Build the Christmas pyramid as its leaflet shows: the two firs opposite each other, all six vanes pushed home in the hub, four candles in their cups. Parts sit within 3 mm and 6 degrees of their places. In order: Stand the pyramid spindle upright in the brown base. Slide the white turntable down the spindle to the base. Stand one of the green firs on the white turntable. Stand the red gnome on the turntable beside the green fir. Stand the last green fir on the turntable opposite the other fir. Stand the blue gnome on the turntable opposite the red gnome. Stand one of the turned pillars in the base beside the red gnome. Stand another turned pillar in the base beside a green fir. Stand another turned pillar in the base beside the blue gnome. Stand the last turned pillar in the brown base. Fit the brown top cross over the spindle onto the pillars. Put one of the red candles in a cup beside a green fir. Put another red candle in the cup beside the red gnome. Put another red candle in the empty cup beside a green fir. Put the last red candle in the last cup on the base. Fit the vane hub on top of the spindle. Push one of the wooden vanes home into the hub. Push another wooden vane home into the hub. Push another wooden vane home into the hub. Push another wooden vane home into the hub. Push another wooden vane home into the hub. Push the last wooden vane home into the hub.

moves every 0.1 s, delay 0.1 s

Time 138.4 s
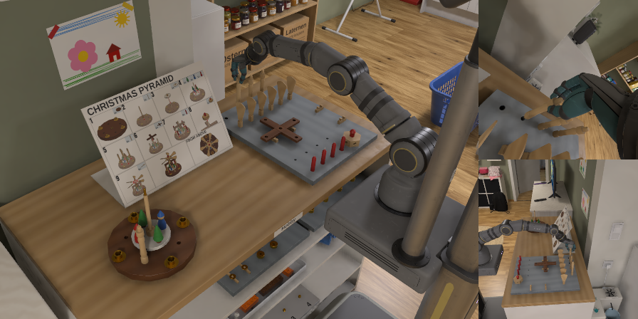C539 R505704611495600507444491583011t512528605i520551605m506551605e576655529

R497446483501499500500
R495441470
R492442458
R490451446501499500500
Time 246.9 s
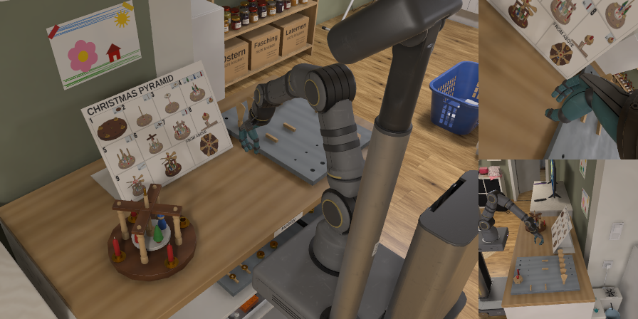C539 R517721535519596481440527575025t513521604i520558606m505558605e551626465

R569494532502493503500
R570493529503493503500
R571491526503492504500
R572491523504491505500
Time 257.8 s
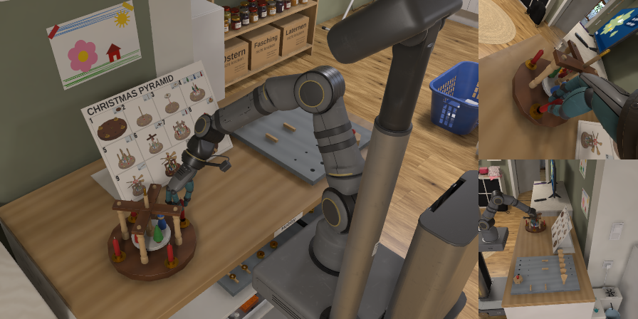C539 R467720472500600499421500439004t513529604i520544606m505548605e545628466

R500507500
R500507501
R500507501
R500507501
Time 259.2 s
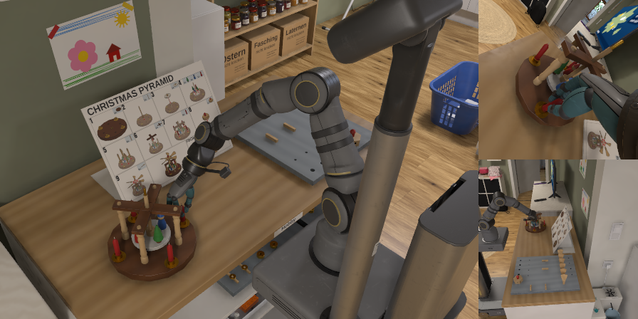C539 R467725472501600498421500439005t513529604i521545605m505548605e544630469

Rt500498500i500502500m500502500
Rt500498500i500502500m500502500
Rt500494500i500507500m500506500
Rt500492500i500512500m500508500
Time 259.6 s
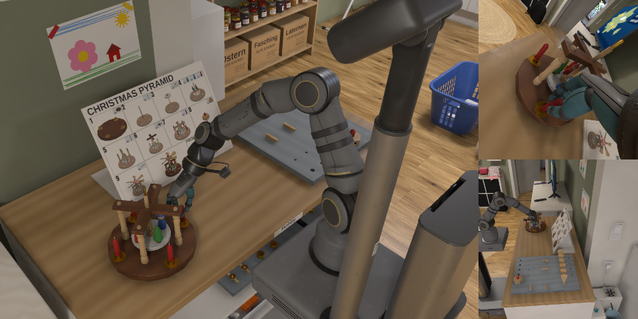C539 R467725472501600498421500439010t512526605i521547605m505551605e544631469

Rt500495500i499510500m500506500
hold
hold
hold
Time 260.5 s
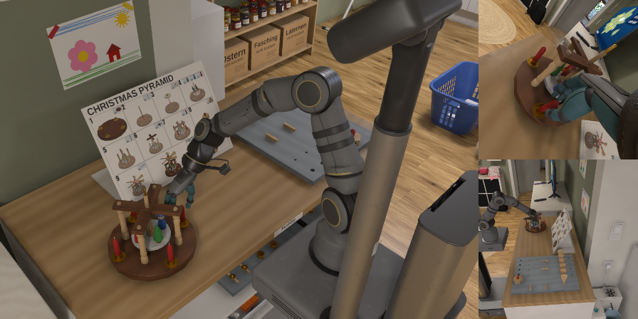C539 R467721472501600498421500439025t512520605i520558605m505557605e544629468

R534467532498507497500
R545478542498509497500t500499500i500502500m500502500
R553490549498509497500
R557497553498509497500
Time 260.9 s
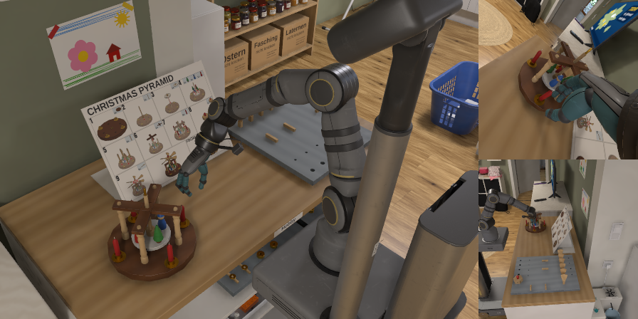C539 R477711481503600497416501445026t512520605i520559606m505558605e551625462

R558502553498509497500
R559504553499509497500
R559506553499509497500
R559507553499509497500
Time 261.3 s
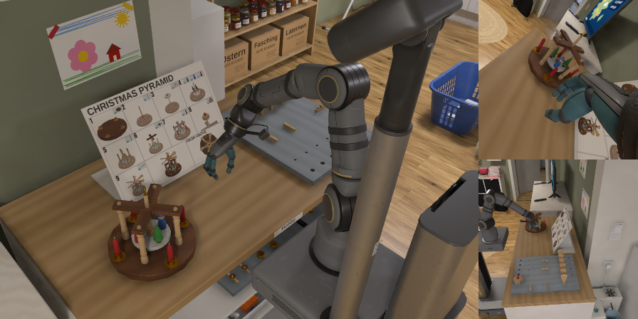C539 R495712498505600494411502454027t512520604i520560606m505559605e556624463

R559508553499509497500
R560509552499510498500
R560509552500511498500
R560508551500513498500
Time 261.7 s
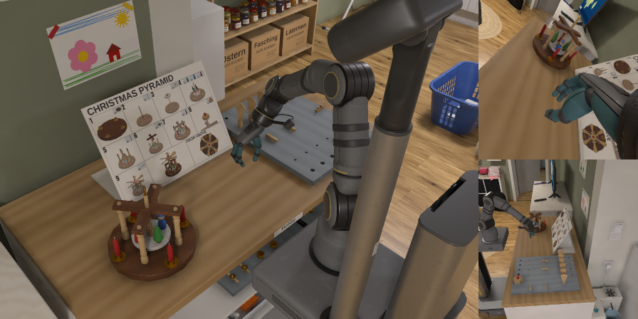C539 R513714514507599493407504463027t512520605i520560606m505559605e560626468

R561508550501514498500
R562507549501516499500
R563506547502518499500
R565504546503520500500
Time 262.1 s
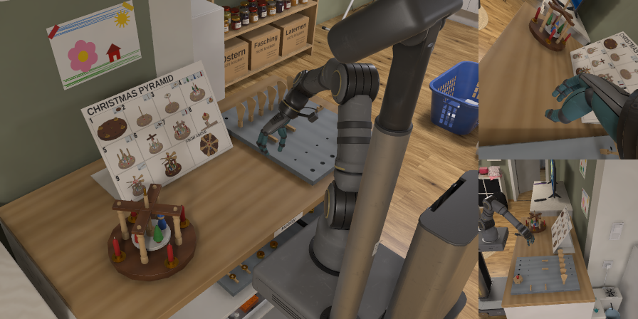C539 R532717529507599492403505477027t512520605i520560606m505559605e565630474

R566501543503522500500
R567499541504523501500
R568497539504523501500
R569495538504523501500
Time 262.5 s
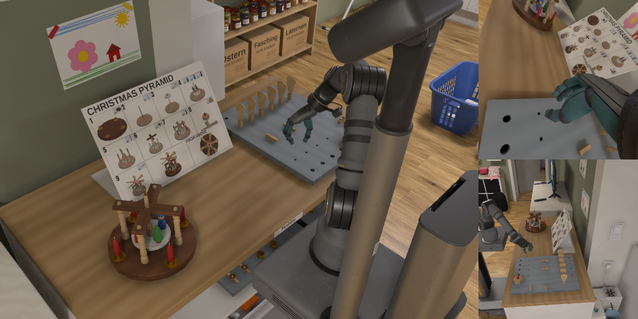C539 R553717543505600493400505500027t512520605i520560606m505559605e572634479

R569494538504521501500
R569494538503520501500
R569496538503519501500
R568499537503518501500
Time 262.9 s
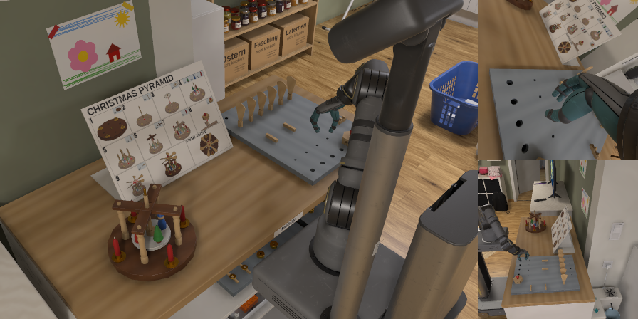C539 R574715554502600496403503523027t512520605i520560606m505559605e579638482

R563504534503518501500
R556510530503517501500
R541515522503514500500
R527518515502511500500
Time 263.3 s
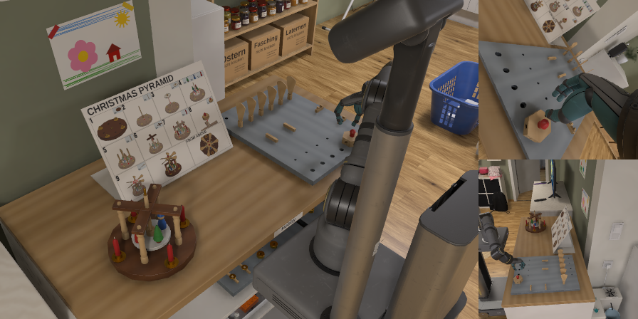C539 R593717565500600498409501541027t512520605i520560606m505559605e587649488

R514514508
R506508504501504500500
hold
hold
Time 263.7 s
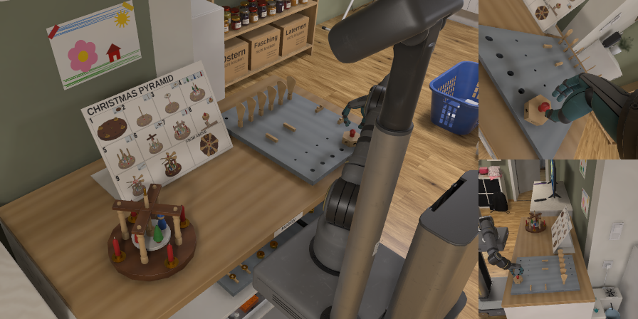C539 R598721568500600500412500548027t512520605i520560606m505559605e591654490

R499500500
hold
R499502500
R499509500
R499518499
R499523499
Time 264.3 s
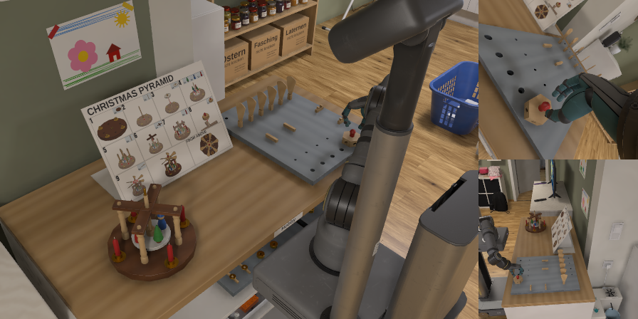C539 R598722568500600500412500548027t512520605i520560606m505559605e591654490

R499523500
R499517500
hold
hold
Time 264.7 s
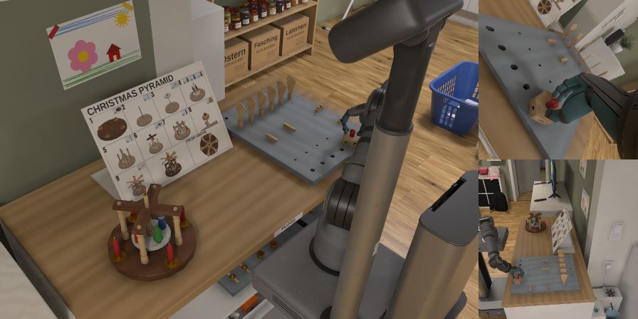C539 R598728568500600500412500548027t512520605i520560606m505559605e591656491

Rt500503500i500497500m500498500
Rt500506500i500494500m500495500
hold
Rt500505500i500494500m500495500
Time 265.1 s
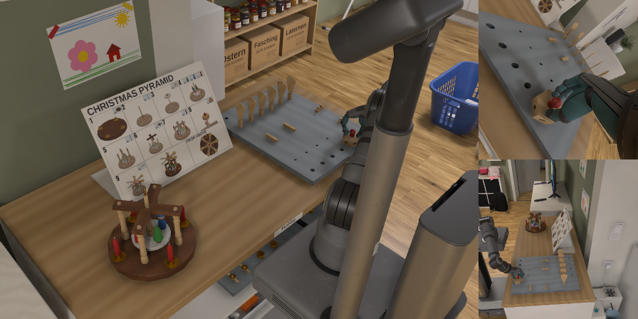C539 R598729567500600500412500548023t512522605i520558606m505558605e591657491

Rt500505500i500494500m500495500
Ri500494500m500495500
Rt500505500i500494500m500495500
Rt500500499i500499500m500495500
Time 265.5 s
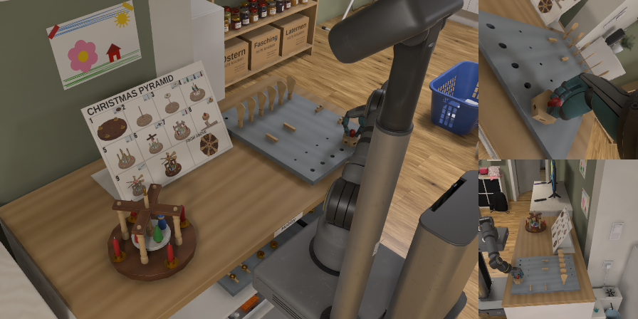C539 R598729567500600500412500548012t512526605i520551606m505551605e591657491

Rm500497500
Rt501508498i499495498m500498499
Rt502515496i499492497m500496497
hold
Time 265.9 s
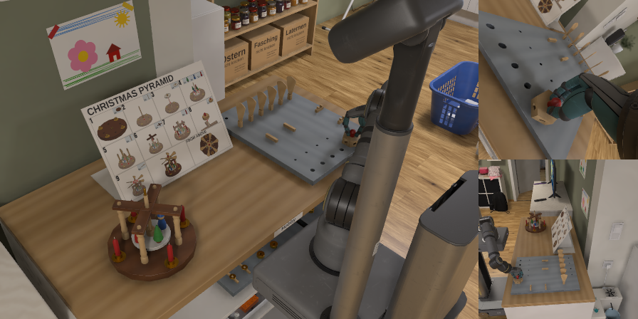C539 R598729568500600500412500548010t512527604i520549606m505549605e591657491

R499498500
R499490500
R499482500t501513496i498492497
R499482500
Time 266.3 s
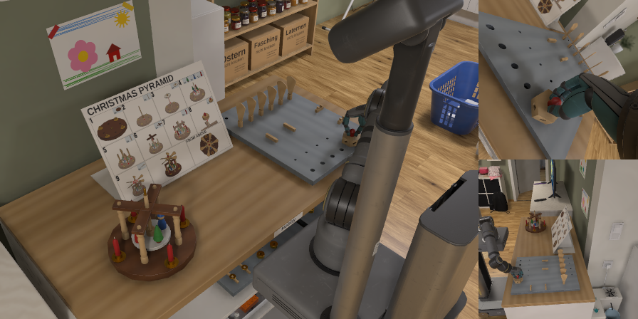C539 R598728567500600500412500548008t513528604i521549606m505549605e591656491

Rm500495498
hold
Rt502514495i498491497
hold
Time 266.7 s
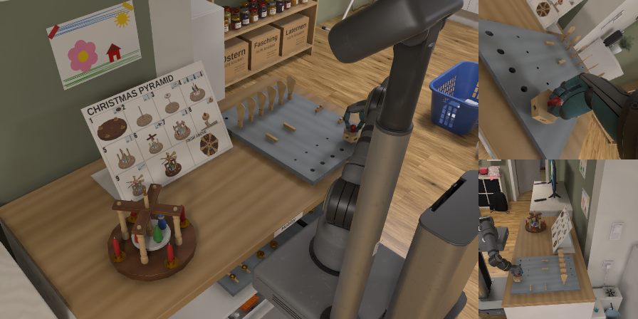C539 R598725567500600500412500548008t512528604i521549606m505549605e591655490

hold
Rt502514495i497491497m499494497
hold
Rt503515495i497490497
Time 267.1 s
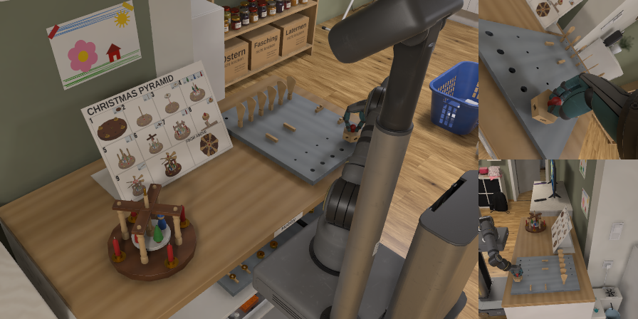C539 R598725567500600500412500548008t512529604i521549606m505549605e591655490

Ri497490496
Rm500494497
Rt503516495i498489496
Ri498489496
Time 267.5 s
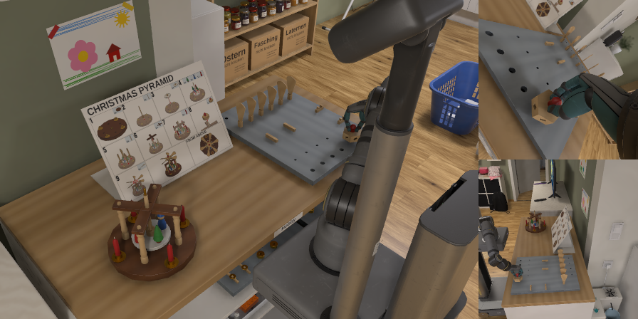C539 R598725567500600500412500548008t513529604i520550606m504549605e591655490

hold
hold
R494489499499500499500
R487479497498501498500
R471471492496501497500
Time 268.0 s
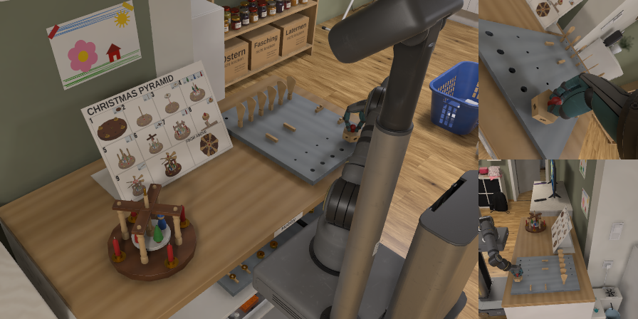C539 R598724567500600500412500548007t513529605i521550606m505549605e591654490

R455469487494502496500
R440471482494502495500
R432474478494502495500
R429479475495501495500
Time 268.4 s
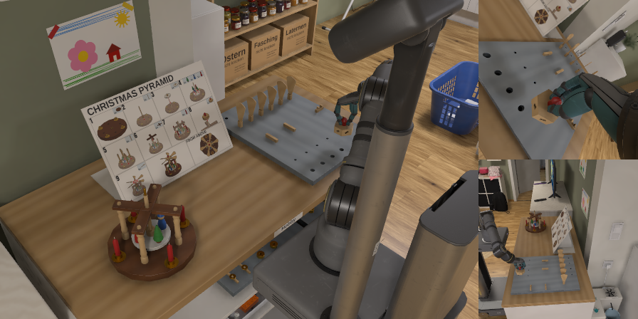C539 R587715564504600495413506550007t513529605i521550606m505549605e584644486

R428482473495501496500
R428485472496501497500
R428486470496501497500
R429487468
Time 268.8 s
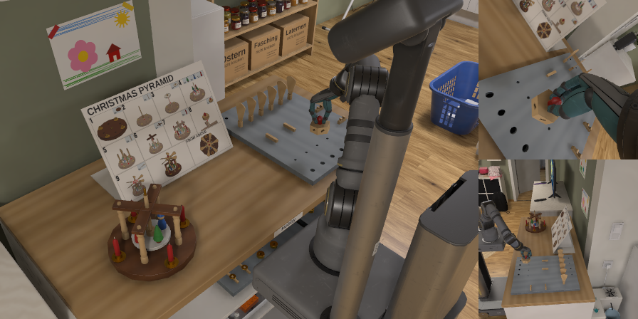C539 R565709556509599490415513550007t513529605i521550606m505549605e573633478

R430487466498501498500
R431487464
R432487463499501499500
R433487461500501500500
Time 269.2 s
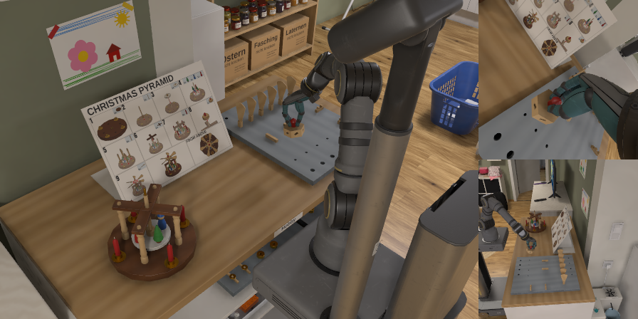C539 R544705546511599488416516551007t513529605i521550606m505549605e565626469

R435487459
R436486457501500500500
R437485455502500501500
R439484454
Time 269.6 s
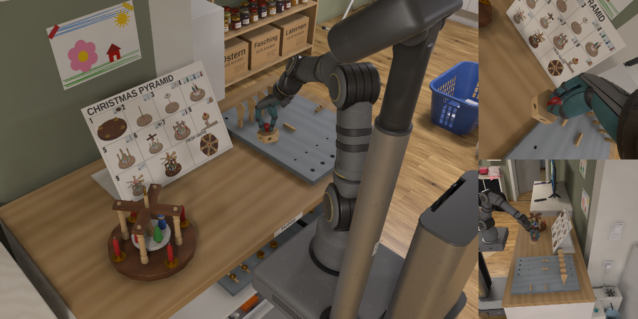C539 R523701534511599488416516552007t513529605i521550606m505549605e561622459

R440484452502500502500
R442483450502500502500t501516494i497488495
R443482449502499502500
R444481448503499502500
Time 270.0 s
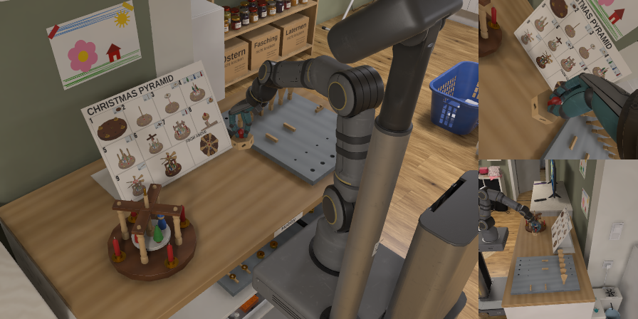C539 R504697519510599490416514552007t513529605i521550606m505549605e559620449

R446480447502499502500
R447480447502499503500
R448479446502498503500
R449478445502498503500
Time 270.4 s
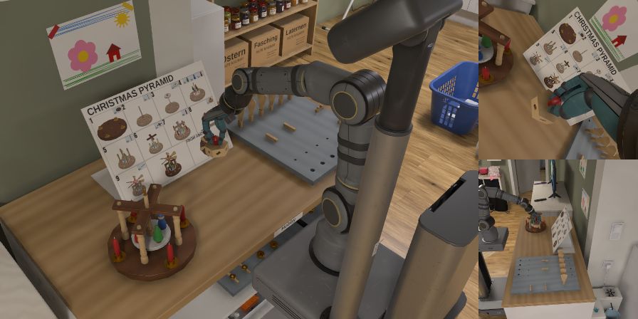C539 R487691503508599493415511552007t512529604i520549606m505549605e560619442

R450478444502498503500
R451477443502498504500
R452478442501498504500
R453479442501498504500
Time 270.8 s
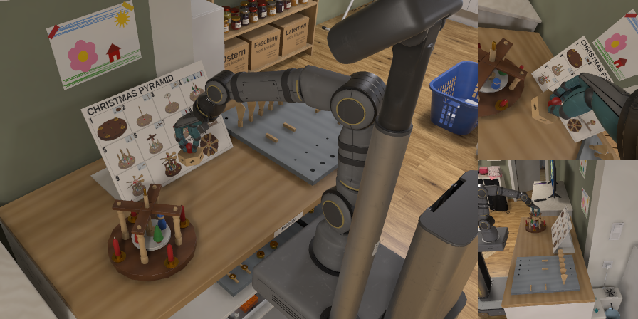C539 R471684486506600496414507550007t511529604i520549606m505549605e559619440

R454481442501497504500
R457487445501497505500
R461492450501497505500t504516494
R471501461501497505500
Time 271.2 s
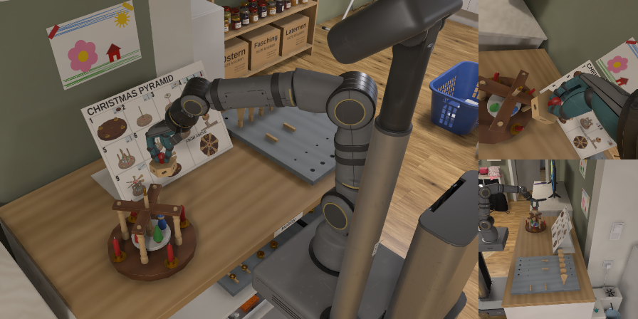C539 R457678468502600498412503548007t511529604i520549606m505549605e555619441

R480508474
R490509486
R495506494
R499503498500499501500
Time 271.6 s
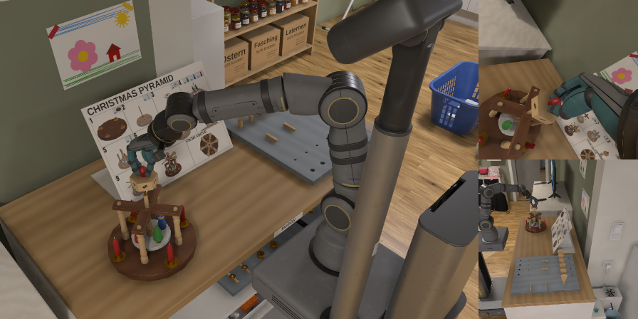C539 R449680458498600499411499546007t512529604i520549606m505549605e551620443

R500501500
hold
hold
hold
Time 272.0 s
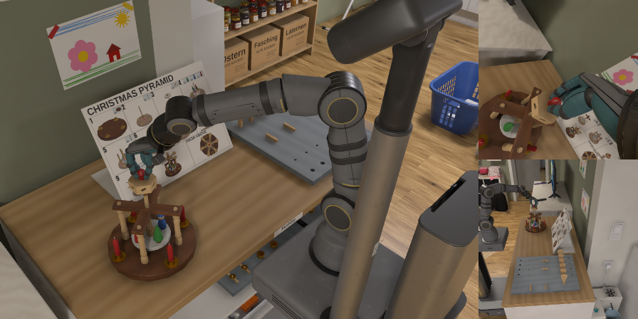C539 R448680457497600499411498545007t512529604i520549606m505549605e551620443

hold
R501499502
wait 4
R501500501
R501501501501500499500
R501503501
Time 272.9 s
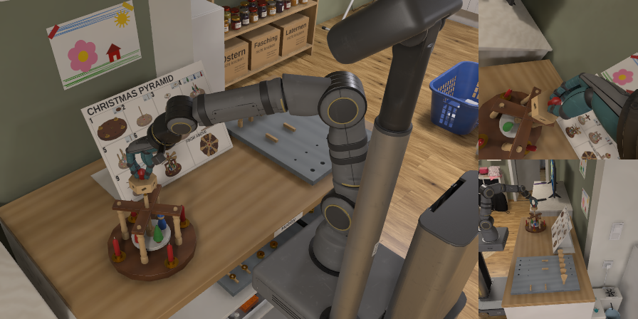C539 R448680458497600499411498545007t512529604i520549606m505549605e551620443

R500504501
R500506501
R500506501
R501507501
